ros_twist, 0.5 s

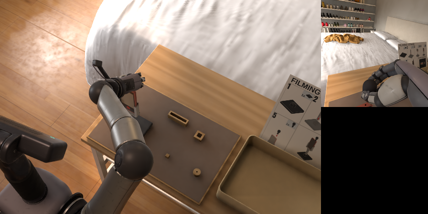R 524 45 376, 45 47 -76, 73 -69 1, 20, tips 12 22 104, 17 54 105, 3 55 105, -11 49 102. Base. Camera -84 -505 1513, 43 30 -85, 57 -82 0

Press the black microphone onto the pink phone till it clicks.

twist: {linear: {x: 0.002, y: 0.001, z: -0.009}, angular: {x: -0.01, y: 0.00, z: 0.00}}
gripper: {position: 0.006}
thumb: {thumb_x: 0.000, thumb_y: 0.000, thumb_z: 0.000}
index: {index_x: 0.000, index_y: 0.000, index_z: 0.000}
middle: {middle_x: 0.000, middle_y: 0.000, middle_z: 0.000}
ring: {ring_x: 0.000, ring_y: 0.000, ring_z: 0.000}
cmd_vel: {linear: {x: 0.000, y: 0.000}, angular: {z: 0.000}}
